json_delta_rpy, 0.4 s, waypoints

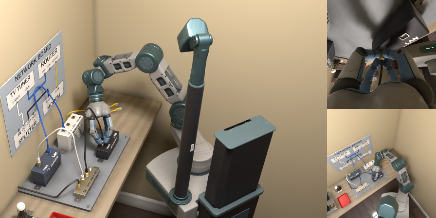R 323 302 90, -56 14 -81, -73 -54 41, 17, tips 0 -18 158, 17 0 158, 0 18 158, -16 0 158. Base. Camera -910 912 1312, 64 -47 -61, -55 -83 7

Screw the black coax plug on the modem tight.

{"arm": {"position": {"x": -2.1, "y": -1.4, "z": 0.5}, "rotation": {"roll": 0.2, "pitch": 0.4, "yaw": -38.4}, "grip": 0.00, "thumb": {"thumb_x": 0.0, "thumb_y": 13.3, "thumb_z": -6.1}, "index": {"index_x": -20.8, "index_y": 0.0, "index_z": -11.5}, "middle": {"middle_x": 0.0, "middle_y": -19.9, "middle_z": -11.6}, "ring": {"ring_x": 16.2, "ring_y": 0.0, "ring_z": -10.4}}, "base": {"forward": -0.1, "left": 0.0, "turn_left": 0.0}}
